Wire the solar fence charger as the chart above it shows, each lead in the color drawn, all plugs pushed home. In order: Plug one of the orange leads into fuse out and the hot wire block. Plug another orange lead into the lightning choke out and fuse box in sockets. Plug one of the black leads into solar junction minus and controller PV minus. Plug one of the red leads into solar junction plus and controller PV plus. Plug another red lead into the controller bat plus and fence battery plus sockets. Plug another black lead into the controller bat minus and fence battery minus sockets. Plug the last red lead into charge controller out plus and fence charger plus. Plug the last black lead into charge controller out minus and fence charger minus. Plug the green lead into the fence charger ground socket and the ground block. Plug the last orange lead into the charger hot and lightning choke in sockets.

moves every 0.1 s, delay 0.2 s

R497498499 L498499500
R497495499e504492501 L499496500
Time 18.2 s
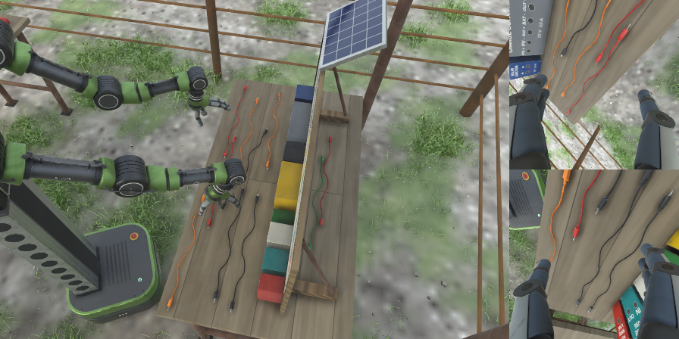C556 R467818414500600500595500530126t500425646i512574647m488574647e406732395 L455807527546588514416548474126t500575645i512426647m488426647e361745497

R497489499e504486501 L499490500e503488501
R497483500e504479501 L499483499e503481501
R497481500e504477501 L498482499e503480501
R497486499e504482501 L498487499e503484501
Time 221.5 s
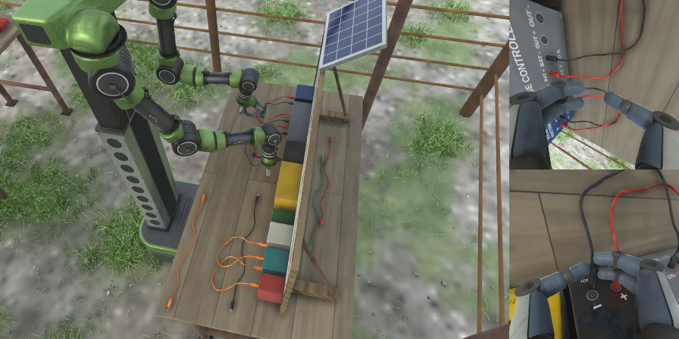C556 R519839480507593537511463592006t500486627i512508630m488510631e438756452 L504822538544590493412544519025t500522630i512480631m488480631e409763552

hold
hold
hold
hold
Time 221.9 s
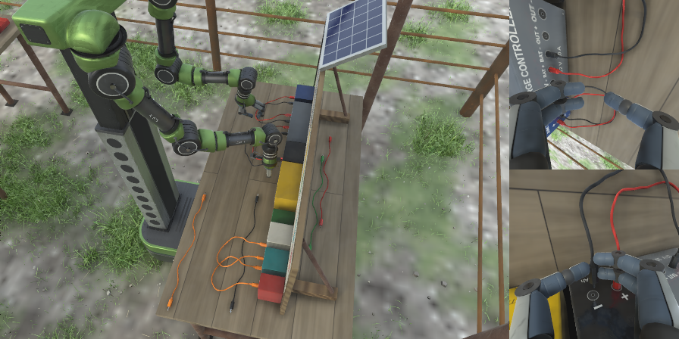C556 R519839480507593537511463592006t500486627i512508630m488510631e438756452 L503822539544590493412544517025t500522630i512480631m488480631e409763552

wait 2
R502500498
R505500497
R507499496
R507499497
R507499498
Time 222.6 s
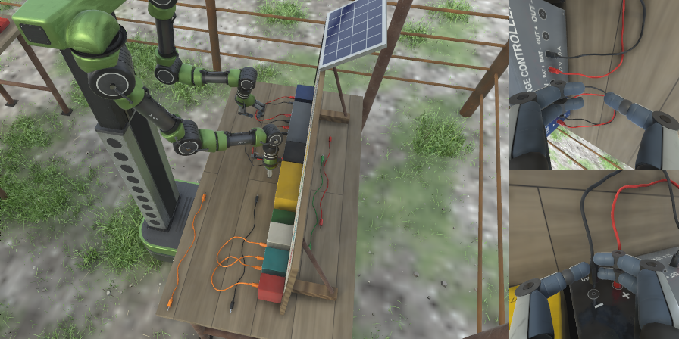C556 R521839479507593537511463592006t500486627i512508630m488510631e440755452 L503822539544590493412544517025t500522630i512480631m488480631e409763552

R506499498
R506499498
R505499498
hold
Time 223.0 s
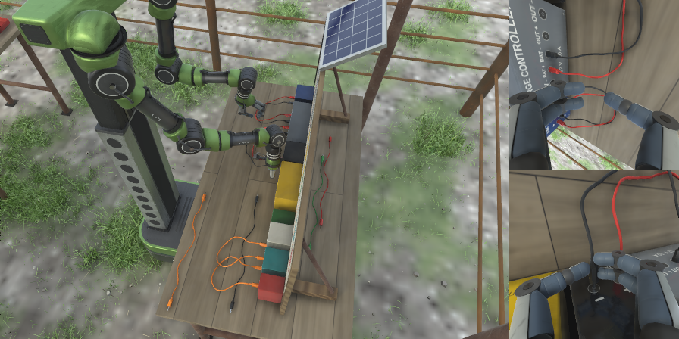C556 R524839479506593537511463592006t500486627i512508630m488510631e443754453 L503822539544590493412544517025t500522630i512480631m488480631e409763552

hold
hold
hold
hold
hold
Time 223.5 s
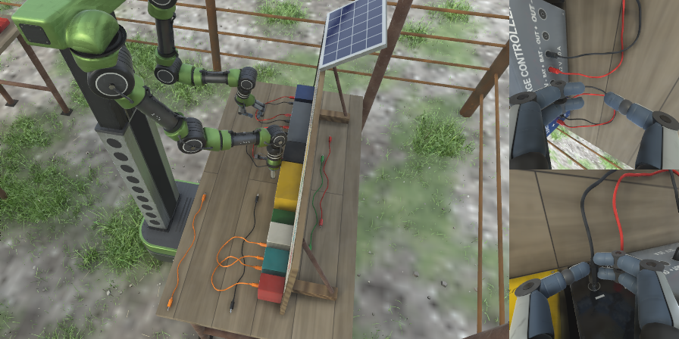C556 R524839479507593536511463592006t500486627i512508630m488510631e443754453 L503822539544590493412544517025t500522630i512480631m488480631e409763552

R504499499
R508499499t500510495i500492496m500490495
R511499498t500510494i500491495m500490494
R512498497t500511494m500489494
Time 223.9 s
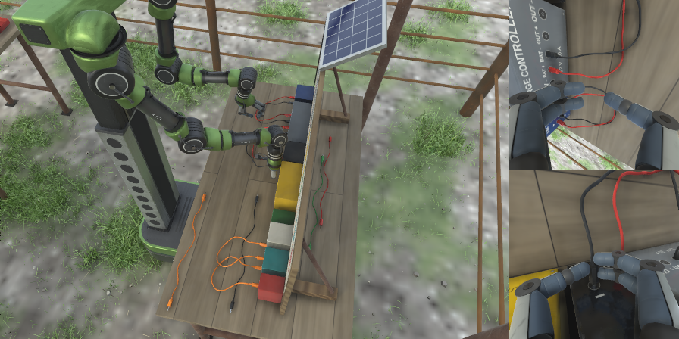C556 R525839479506593536511463592005t500487627i512508630m488510631e445753453 L503822539544590493412544517025t500522630i512480631m488480631e409763552

R514498497
R515498497
hold
hold
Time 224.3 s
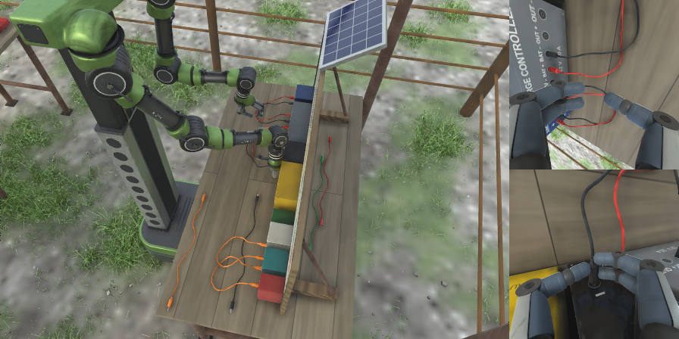C556 R526839478508593536511463592005t500487627i512508630m488510631e446752453 L502822539544589493412545517025t500522630i512480631m488480631e409763552

hold
hold
R511497498
hold
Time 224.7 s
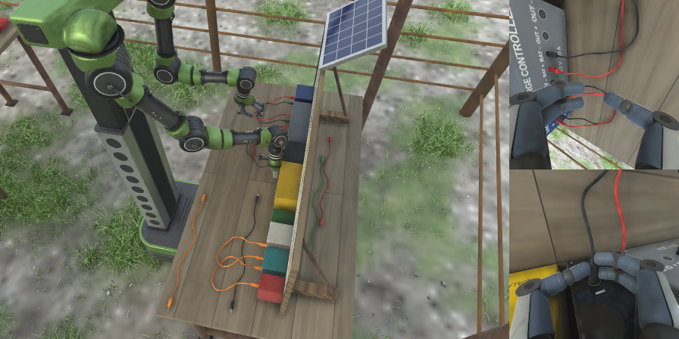C556 R527840478510593535511464592005t500487627i512508630m488511631e446752453 L503822539544590493412545517025t500522630i512480631m488480631e409763552

hold
R505498499501499501500t500508496i500492496m500491495 L497500499
R500499501500500500500t500502499i500500498m500498497 L492500498500500501500
R499500501t500494502i500509500m500506499 L488499498
R499500501t500492503i500511501m500509500 L486499498500501501500
Rt500491503i500512501m500509500 L484499498499501501500
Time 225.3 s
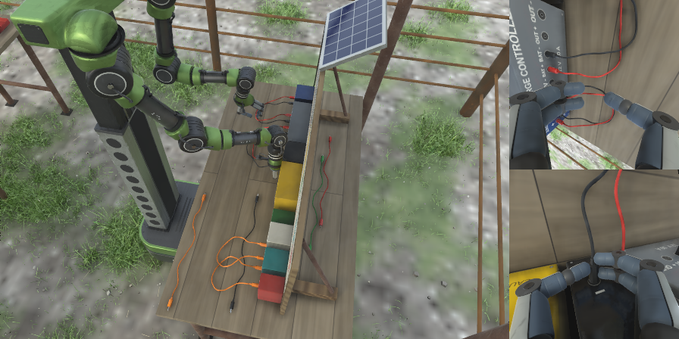C556 R527840478511593535511464593008t500486627i512510630m488512630e444753453 L501822538543590493412544517025t500522630i512480631m488480631e407762552

R496498500t500495502i500506501 L484498499
R491487497500500501500t500498500i500502500m500502500 L484498499499500501500
R484476492500502501500 L485498499
R473474487501508501500t500501500 L485498498500500501500
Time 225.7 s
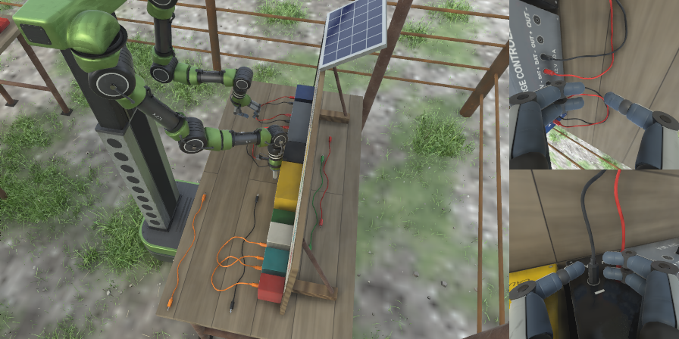C556 R527839478510593535511464593025t500478630i512520631m488520630e443754453 L496821538542590492412543518025t500522630i512480631m488480631e402761553

R464479483501515501500 L484499498500500502500
R459486482502520501500 L484499498
R459490482502522501500 L485498498499500501500
R460493483501523501500 L485499498499500501500
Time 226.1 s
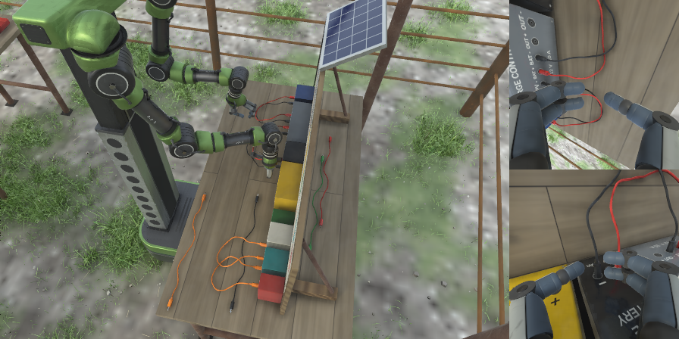C556 R516831473515593534525463590024t500479630i512520631m488520631e429760448 L491821537541591492411541517025t500522630i512480631m488480631e399760554

R460494484501523501500 L485499498
R460494484501523502500 L485499498499500501500
R460494484502522502500 L485498499499501501500
R460493483502522501500 L485498499
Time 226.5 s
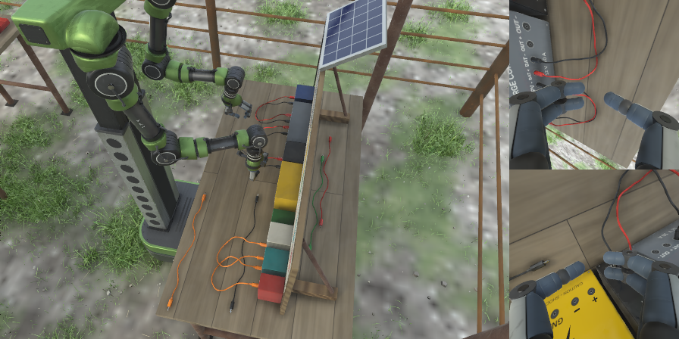C556 R504829468522593531546462580024t500479630i512520631m488520631e414763444 L486821536540591491410541517025t500522630i512480631m488480631e395759556

R460494483501523501500 L485499499500500501500
R460494484501523501500 L485499498500500502500
R460494484501523501500 L485499498499500502500
R461494484501523501500 L485499499
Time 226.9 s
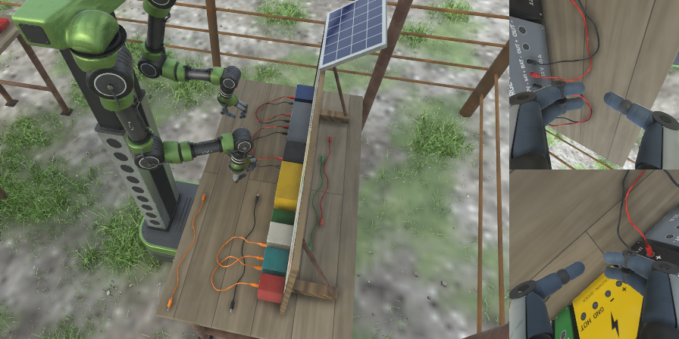C556 R491826461529592525567462564024t500479630i512520631m488520631e400764441 L481820536539592490410540517025t500522630i512480631m488480631e391758557

R461494484501523502500 L484499499499500501500
R461494484502522501500 L485498499
R461494484502522501500 L485498499499500501500
R460494484501523501500 L485499499
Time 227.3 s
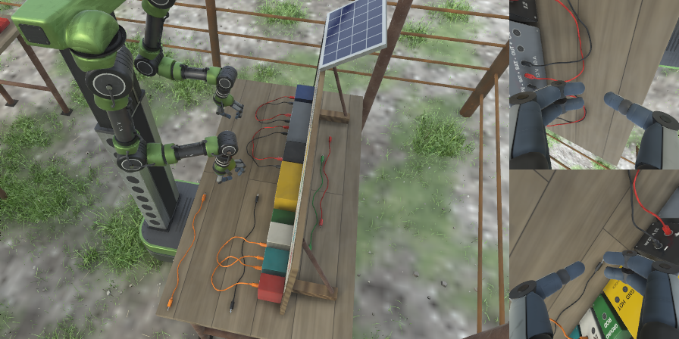C556 R477824455533593518582462542024t500479630i512520631m488520631e386762439 L476820535537592489409538517025t500522630i512480631m488480631e387756559

R461493484501523501500 L485499498499500501500
R461493484501523501500 L485499498
R462494484501522501500 L486499499499501502500
R462494485501523501500 L486499499
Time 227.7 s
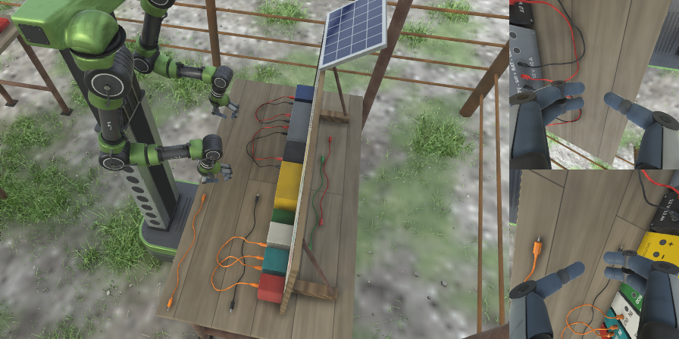C556 R464822449537593510591462517024t500479630i512520631m488520631e372759439 L471820534536593488409538517025t500522630i512480631m488480631e384754561

R463494485501522501500 L486499499
R468495487501519501500 L488499499500500501500
R475496490501514501500 L490499499
R485498494501509501500
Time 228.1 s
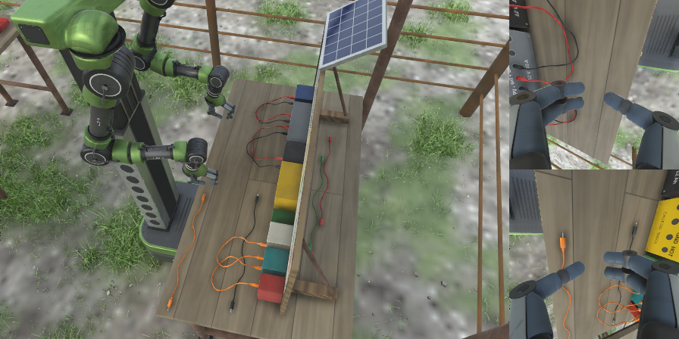C556 R450820442537593500592463489024t500479630i512520631m488520631e360754443 L465819534534593487408536517025t500522630i512480631m488480631e381752563

R492499496
R497500498500502500500 L500500500
hold
hold
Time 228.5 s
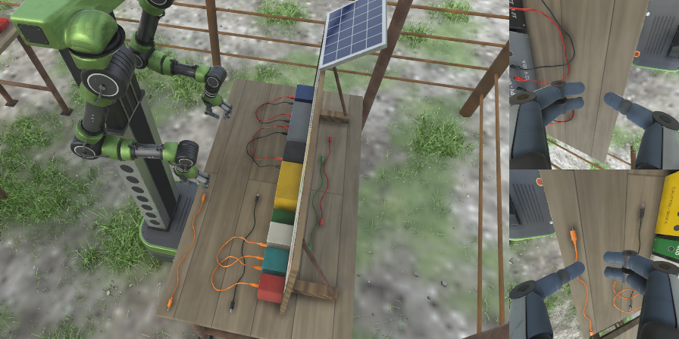C556 R445819440536593498591464481024t500479630i512520631m488520631e356752445 L464819534534593488408536517025t500522630i512480631m488480631e380752564

hold
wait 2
R501500500 L501501500
hold
hold
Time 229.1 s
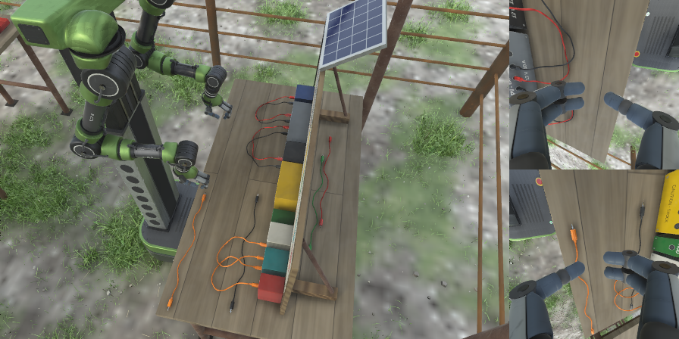C556 R445819440536593498591464481024t500479630i512520631m488520631e356752445 L464819534534593488408536517025t500522630i512480631m488480631e380752564

hold
hold
B500501501
B500506503
B500512505
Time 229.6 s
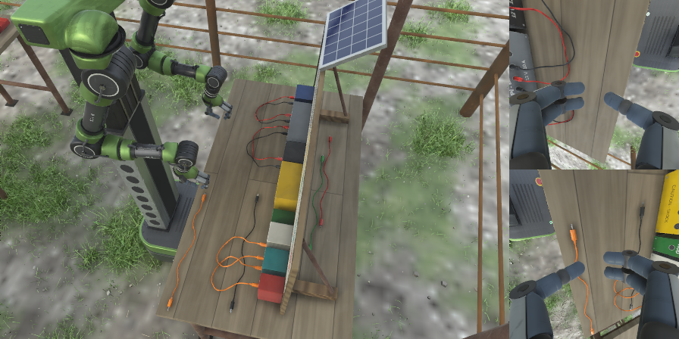C556 R446819440536593498591464481024t500479630i512520631m488520631e356752445 L464820534534593488408536517025t500522630i512480631m488480631e380752564

B499518508
B499524511
B499530514
B498536516
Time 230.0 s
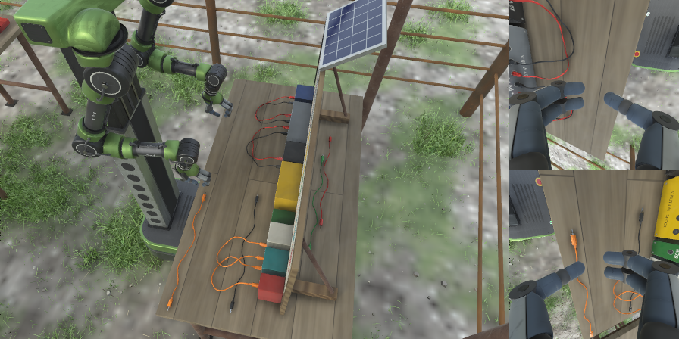C556 R448819446536593499592464483024t500479630i512520631m488520631e359752451 L464819540534593488408536515025t500522630i512480631m488480631e379752570

B497541519
B498546521
B498551524
B497555525
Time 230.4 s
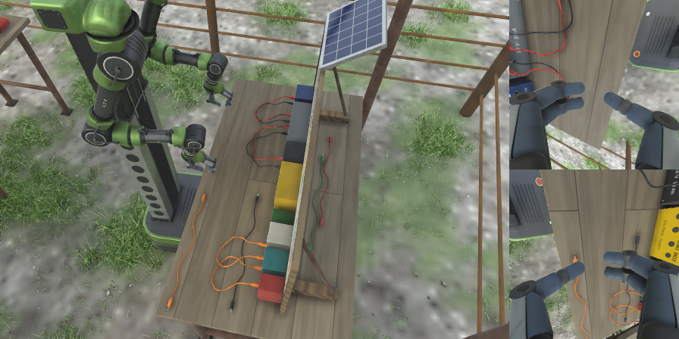C556 R452819466536593501592464488024t500479630i512520631m488520631e364752467 L464819560535593490407536510025t500522630i512480631m488480631e378752587

B496558527
B496562529
B496565530
B496567531
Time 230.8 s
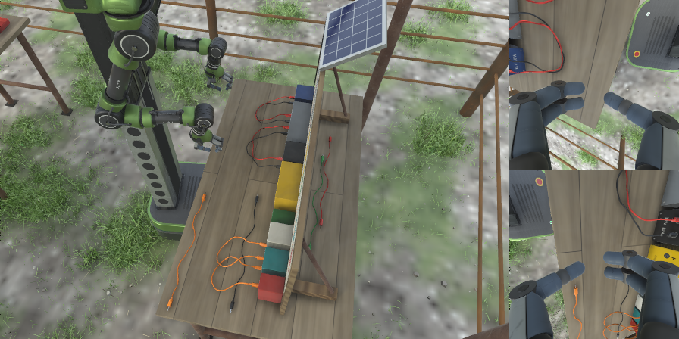C556 R459819498536593504593464496024t500479630i512520631m488520631e369752489 L462820593535593493407536502025t500522630i512480631m488480631e374752610

B496568532
B496570532
B496570532
B496570533
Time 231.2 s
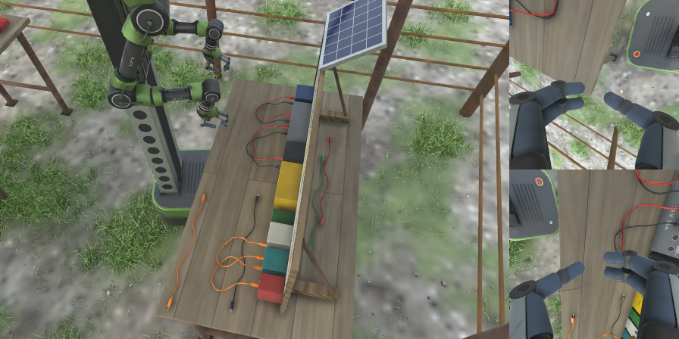C556 R461819529536593507593464504024t500479630i512520631m488520631e374752516 L457820625536593496407536494025t500522630i512480631m488480631e367752637

B495570533
B495569532
B496567530
B497564530
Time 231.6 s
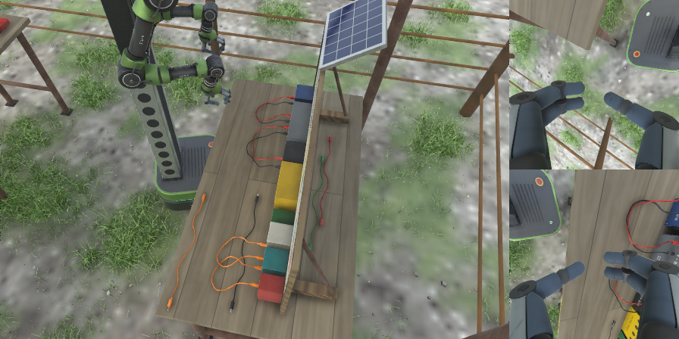C556 R462819566535593510592464513024t500479630i512520631m488520631e376752544 L448820660536593500408536485025t500522630i512480631m488480631e357752664

B496562529
B496559527
B497555525
B498550524
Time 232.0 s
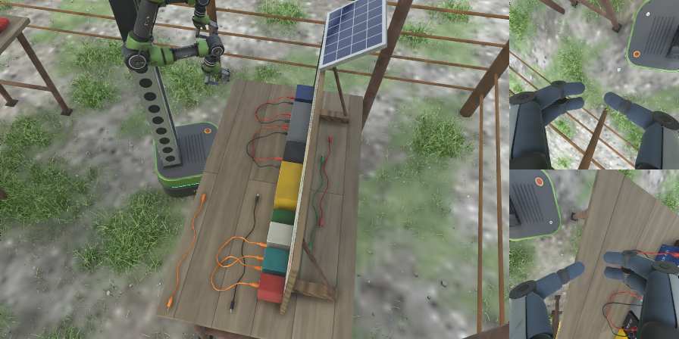C556 R458819603534593513591464522024t500479630i512520631m488520631e375752569 L435820696536593503410536476025t500522630i512480631m488480631e346752687

B498546522
L501499498500500500500 B498541519
B498536516
B498530514
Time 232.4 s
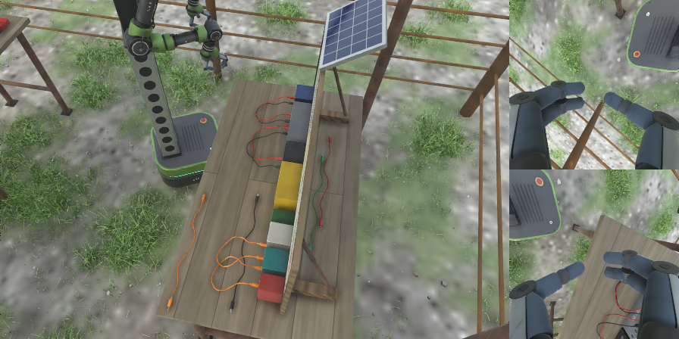C556 R454819627533593515589464528024t500479630i512520631m488520631e373752588 L425820718536593505411536470025t500522630i512480631m488480631e337752703

B499524511
L500500498 B499518508
B500512506
B500506503
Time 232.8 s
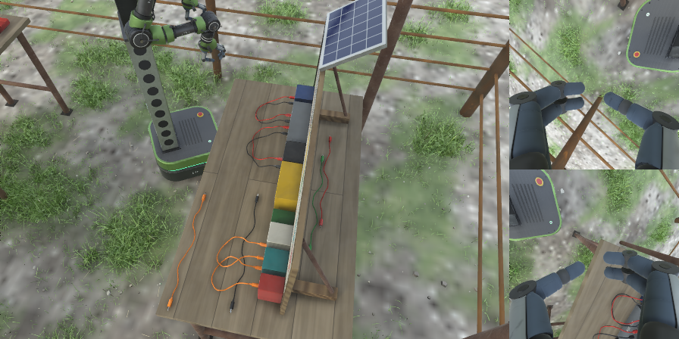C556 R451819639532593516588464531024t500479630i512520631m488520631e371752598 L419819729536593506413536467025t500522630i512480631m488480631e331752712

hold
hold
hold
hold
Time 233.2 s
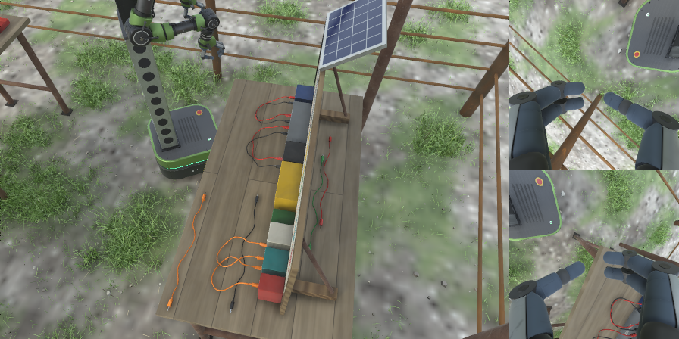C556 R450819642532593517588464531024t500479630i512520631m488520631e371752599 L418820731536593507413536467025t500522630i512480631m488480631e330752713

hold
hold
B500501498
B500503494
